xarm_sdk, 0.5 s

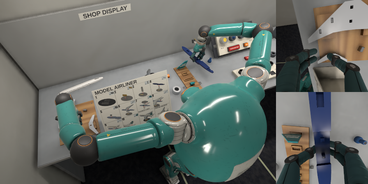R 458 -336 81, -1 -2 -100, -4 -100 2, 20, tips 0 -17 143, 12 20 145, -12 19 145. L 359 575 100, -5 2 -100, 94 -33 -6, 25, tips 0 22 145, 12 -21 147, -12 -21 147. Base. Camera -156 474 930, 54 -28 -80, -49 -87 -3
right.set_servo_cartesian([458.3, -336.2, 81.2, 179.1, 0.3, -2.4])
right.set_gripper_position(132)
right.move_thumb(0.0, -17.3, 142.9)
right.move_index(11.5, 19.5, 145.3)
right.move_middle(-11.5, 19.3, 145.2)
left.set_servo_cartesian([358.8, 575.1, 100.3, -176.7, -0.2, 70.5])
left.set_gripper_position(172)
left.move_thumb(0.0, 21.9, 145.4)
left.move_index(11.5, -20.7, 146.7)
left.move_middle(-11.5, -20.7, 146.7)
base.move(0.0, 0.0, 0.0)

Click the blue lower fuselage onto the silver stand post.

right.set_servo_cartesian([452.8, -287.7, 124.6, 179.8, -0.4, 19.1])
right.set_gripper_position(33)
right.move_thumb(0.0, 12.8, 126.8)
right.move_index(11.5, -7.5, 133.6)
right.move_middle(-11.5, -8.3, 133.2)
left.set_servo_cartesian([358.7, 575.2, 100.2, -176.7, -0.2, 70.5])
left.set_gripper_position(171)
left.move_thumb(0.0, 21.6, 146.1)
left.move_index(11.5, -21.0, 147.0)
left.move_middle(-11.5, -21.0, 147.0)
base.move(-0.1, 0.2, 0.0)
